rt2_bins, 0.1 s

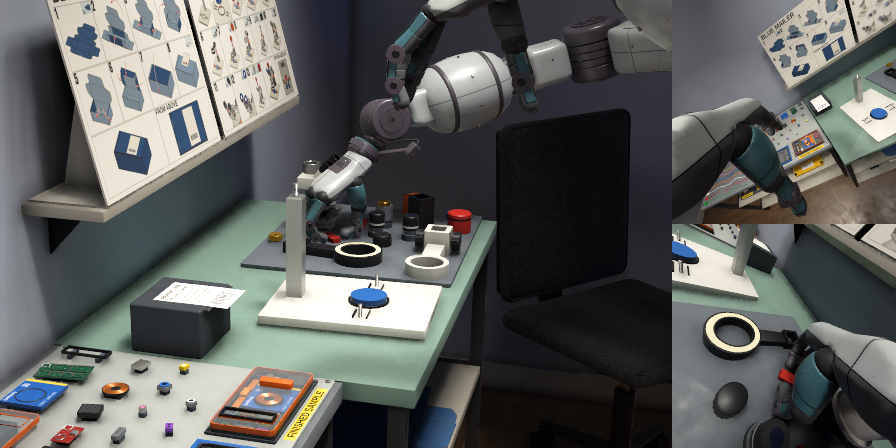R 874 -240 7, 3 3 -100, 72 69 4, 15, tips 24 34 133, 26 83 135, 8 54 93. L 567 445 426, 0 0 -100, -100 0 0, 119, tips 22 14 152, 30 -130 154, 6 -130 154. Base. Camera 436 1715 662, 21 -93 -30, -98 -22 1

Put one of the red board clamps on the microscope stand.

0 128 128 128 128 128 128 237 128 130 128 128 126 128 128 128 128 128 128 128 128 128 128 0 128 128 128 128 128 128 128 128 128 128 128 128
